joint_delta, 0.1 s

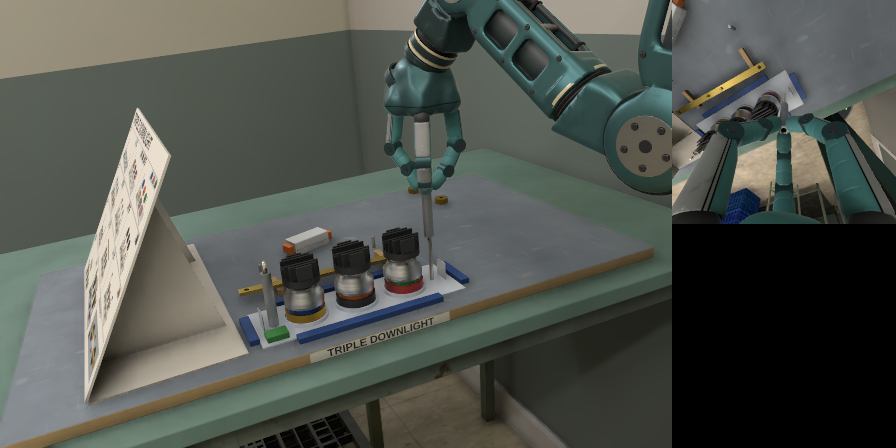R joints -24 2 127 10 -89 168, 388 160 983, 1 2 -100, -77 -63 -2, 8, tips 0 -12 151, 10 6 150, -11 7 150. Torso joints 780. Base. Camera -315 391 1219, 92 -14 -36, -19 -97 -11

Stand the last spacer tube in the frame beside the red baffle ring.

R500487481500532494492t500506497i491497496m510493494 B500500500
